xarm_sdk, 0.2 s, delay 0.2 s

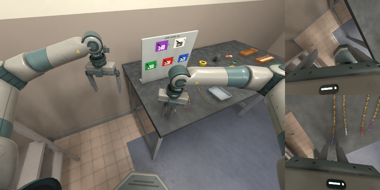R 469 -110 880, 0 0 -100, -15 -99 0, 28. L 557 230 963, 0 0 -100, 0 -100 0, 128. Base. Camera 136 6 1384, 68 4 -73, 6 -100 0
right.set_servo_cartesian([469.5, -109.8, 879.7, -179.8, 0.1, -8.5])
right.set_gripper_position(187)
left.set_servo_cartesian([556.8, 230.1, 962.9, 180.0, 0.1, 0.0])
left.set_gripper_position(850)
base.move(0.0, 0.0, 0.0)

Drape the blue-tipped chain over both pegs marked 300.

right.set_servo_cartesian([469.4, -109.2, 867.0, -179.8, 0.0, -8.6])
base.move(0.0, 0.2, 0.0)
